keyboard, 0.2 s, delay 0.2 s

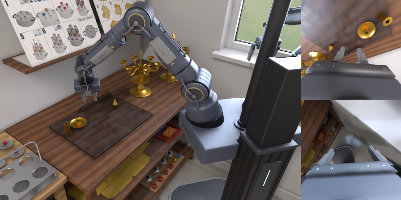R 592 495 1199, -2 97 26, 100 0 8, 110. L -272 638 986, -6 94 34, -98 0 -18, 40. Base. Camera 799, 2 54 84, 100 -3 0

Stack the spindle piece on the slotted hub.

L> a33 f22 s33 q1
